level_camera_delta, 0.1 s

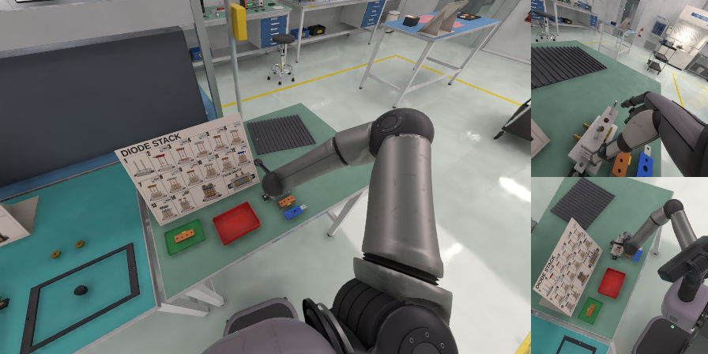R 62 568 431, -23 88 41, 87 0 49, 60, tips 12 -10 103, 12 89 104, 6 36 62, -9 34 55. Base. Head -18 52. Camera 673, 0 79 61, 100 0 0

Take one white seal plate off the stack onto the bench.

R493518513501500499499t500500500i500500500m500500500r500500500 B500500500 E500499
